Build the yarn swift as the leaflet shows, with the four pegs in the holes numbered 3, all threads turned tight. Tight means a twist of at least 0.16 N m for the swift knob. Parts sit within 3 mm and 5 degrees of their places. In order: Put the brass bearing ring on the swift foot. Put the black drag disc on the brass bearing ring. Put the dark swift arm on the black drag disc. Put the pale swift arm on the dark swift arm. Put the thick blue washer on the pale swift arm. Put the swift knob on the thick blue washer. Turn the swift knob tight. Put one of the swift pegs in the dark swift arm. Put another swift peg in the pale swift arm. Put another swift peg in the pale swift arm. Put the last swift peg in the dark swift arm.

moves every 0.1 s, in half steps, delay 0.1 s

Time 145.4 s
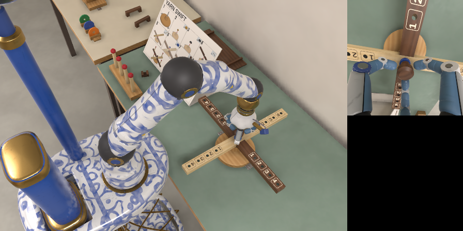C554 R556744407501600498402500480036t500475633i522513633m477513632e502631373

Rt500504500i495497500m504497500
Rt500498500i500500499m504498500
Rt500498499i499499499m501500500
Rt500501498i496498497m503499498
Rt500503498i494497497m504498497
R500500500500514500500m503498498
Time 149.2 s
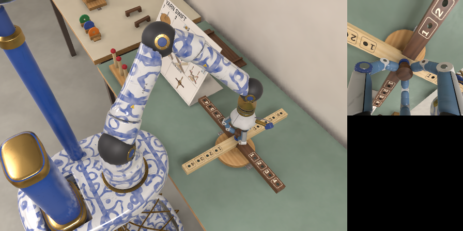C554 R555744407501600499411500455029t500477632i517511632m480512633e487640416

R502500500500552500500
hold
Ri495497497
hold
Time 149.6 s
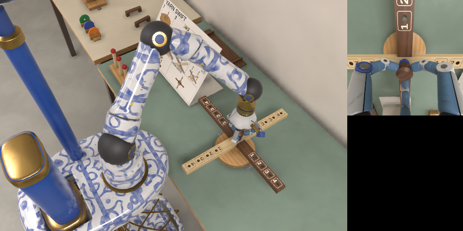C554 R555744407501600498400501497029t500477632i518511632m480513633e486643420

R500500500500500500500
Ri495498497m507493495
hold
hold
R500500500500500500500
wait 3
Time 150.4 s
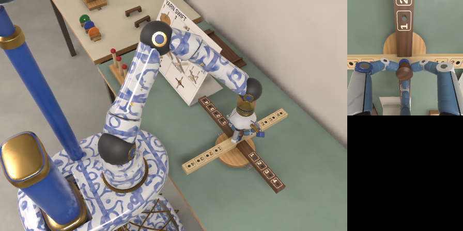C554 R555744407501600498400501497030t500476632i518511632m479512632e485642420

Ri497499498m505494496
Rt500501499i499499499m502497498
Rt500499500i501500500m500501500
Rt500499500i501501500m499501500
Rt500498500i501501500m499501500
Rt500498500i502501500m498501500
Rt500496500i503502500m497501500
Rt500497500m497501500
Ri504502500
Rt500499501
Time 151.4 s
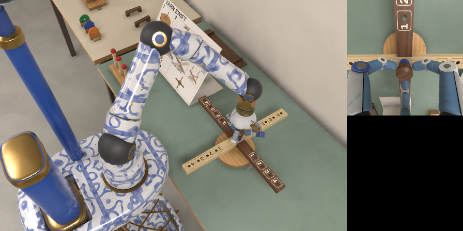C554 R555744407501600498400501497039t500472632i522513632m476514633e486642420

R500500500500496500500
R502500500500462502500
R504498499500420502500
R503498497500400502500
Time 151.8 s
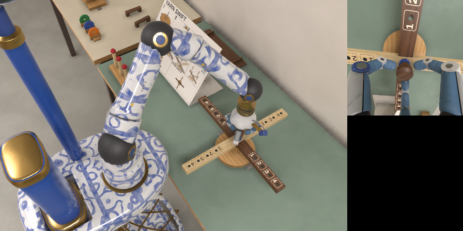C554 R555745407500600499403500477041t500471633i524514632m475515633e486642419

R500500498500396502500
R500500500500396502500
R498498500500396502500
R500498500500396502500
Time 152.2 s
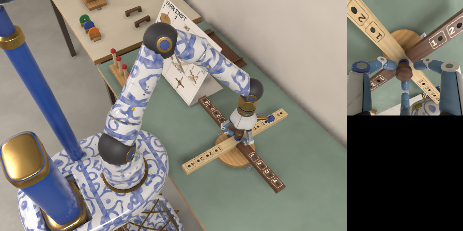C554 R556744407500600499449499414041t500471633i524514632m475515633e489637412

R500500500500396502500
R500500500500396502500
R498500500500396502500
R500500500500396502500
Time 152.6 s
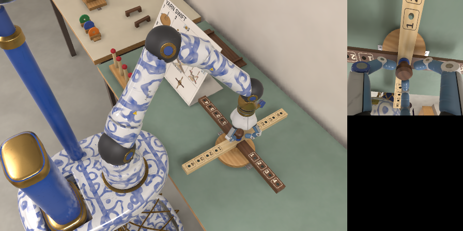C554 R556744407500600498527498404041t500471633i524514632m475515633e491634404

R500498500500396502500
R500500500500396502500
R500500500500396502500
R500500500500396502500
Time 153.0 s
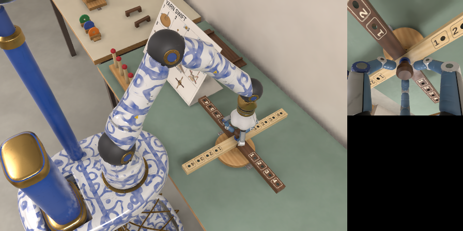C554 R556744407501600498588499452041t500471633i524514632m475515633e493632398

R498500500500396502500
R500498500500396502500
R500498500500396502500
R500500500500396502500e507500484
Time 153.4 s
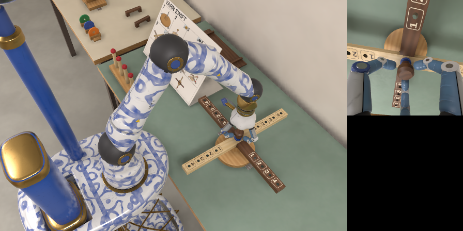C554 R556744407501600499592500540041t500471633i524514632m475515633e495630390

R500500502498396502500
R500500502498394502500
R500500500501396504500
R500500498500396502500
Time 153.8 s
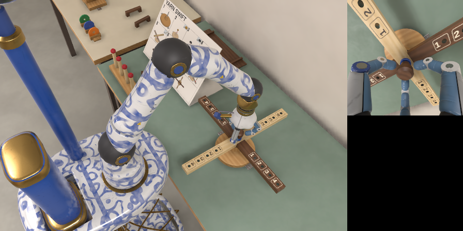C554 R556744407501600498544501590041t500471633i524514632m475515633e496630388

R500500500500396502500
R498500500500396502500
R500500500500396502500
R500500500500396502500
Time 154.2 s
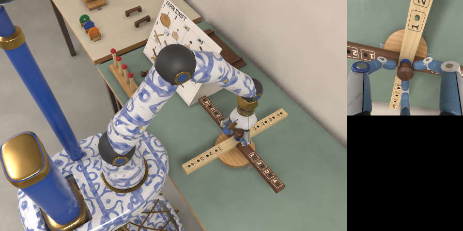C554 R556744407501600498466502594041t500471633i524514632m475515633e498630382

R500500500500396502500
R498498500500396502500
R500498500500396502500
R500500500502394502500
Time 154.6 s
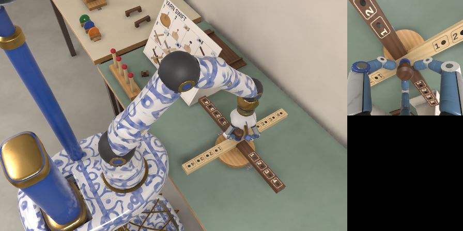C554 R556744407500600498409501540041t500471633i524514632m475515633e500631377

R500500500502398502500
R500500500500432500500
R500500500500474500500
hold
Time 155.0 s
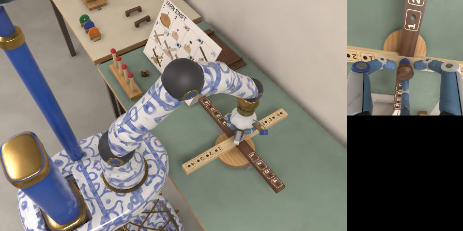C554 R556744407501600498402500481041t500471633i524514632m475515633e502632372

Rt500503500i499499500m501499500
Rt500506500i496498500m504497500
Rt500506500
Ri496498500m504497500
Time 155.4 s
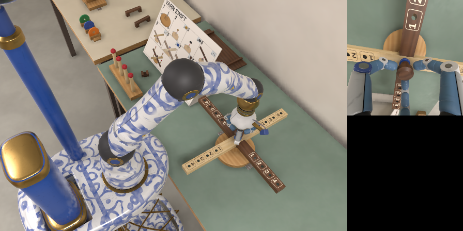C554 R556744407500600498402500480034t500476633i522513632m478513633e502632372

Rt500498500i496498500m504498500
Ri500500501m504498500
Rt500501498i497498498m503498498
Rt500506497i492495495m508496495
Rt500510495i487493491m512493491
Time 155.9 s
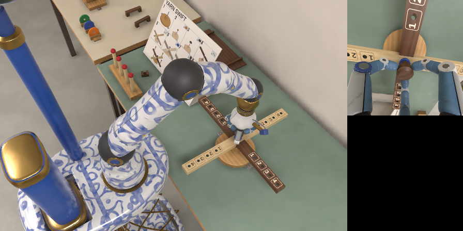C554 R555744407500600498402500481031t500475632i520512633m480511633e502632372

Rt500506497i490495494m509495494
Rt500504498i492495495m508496495
Rm508496496
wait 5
R502496500
hold
Rt500505498i491495495m509496495
Rt500506497i490494494m510495494
R500498500500502500500t500507496i488493493m512494492
R500498500500536500500
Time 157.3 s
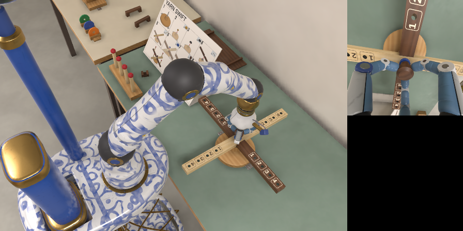C554 R556744407500600499402500481029t500477631i519512632m481511632e502632372

R500498500500578498500t500506497i489494494m511494494
R500498500500600498500t500504498i491495495m508495495
R500498498500604500500t500505497i490495494m509494494
R502498498500604500500t500507496i489494493m510494493
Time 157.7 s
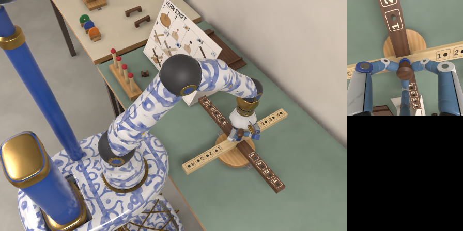C554 R556744407501600499408501539029t500477632i519511632m481511632e500631376

R502498498498604498500i488494493m511494493
R500498498498604498500
R500498498500604498500
R500498498500604498500
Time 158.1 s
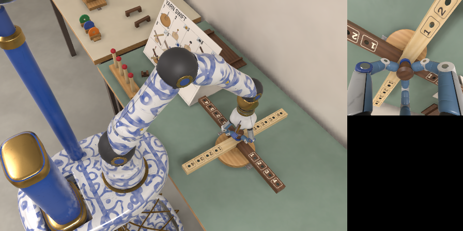C554 R556744407501600498464502593028t500478631i519511632m481511632e498630382

R500498498500604498500
R500498498500604498500
R500498498500604498500
R500498498500604498500e490500529
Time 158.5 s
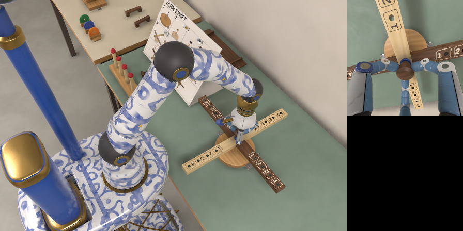C554 R556744407501600498532501595028t500478631i519512632m482511632e497630385

R500498498500604498500
R500498498500604498500
R500498498500604498500
R502498498500604498500
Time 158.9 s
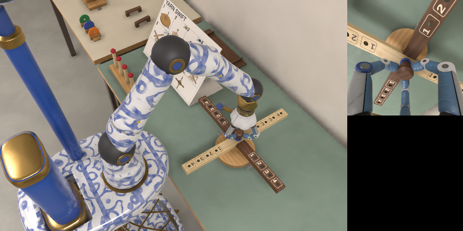C554 R556745407500600498591500543028t500478631i519511632m482511632e495631391

R502498498500604498500
R500498498500604498500
R500498498500604498500
R502498498500604498500
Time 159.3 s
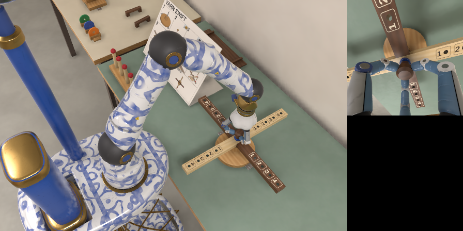C554 R556745407500600499593499465028t500477631i520511632m482511632e493632396

R502496498500604498500
R502496498500604498500
R502498498500604498500
R502498498498604498500
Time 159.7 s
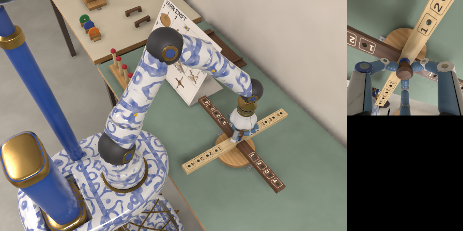C554 R555745407500600499539499408028t500477632i519511632m481510632e491633402

R502496498498604498500
R503496497499604496500
R503498497499602496500
R503496497500586498500e491518533
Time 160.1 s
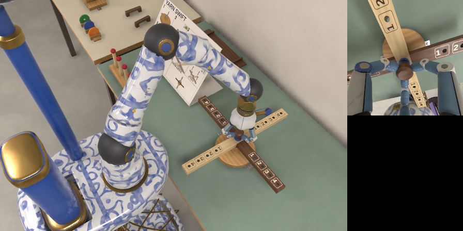C554 R555745407500600499453499412028t500477632i518511632m481510632e489636411

R503496497500568498500
R503498497500556498500
R503498497500554500500
R502498498500554500500i490497494m511491492
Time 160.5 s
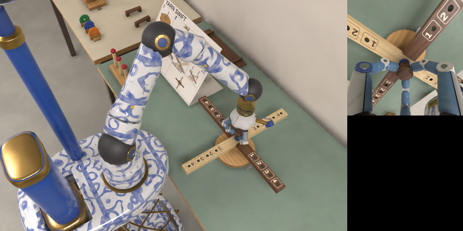C554 R555745407501600499415500447028t500478631i518509632m481513632e487640416

R502498498500554498500
R502498498500554498500i489499494m510487491
R502498500500554500500m509486492
R502498500500536500500
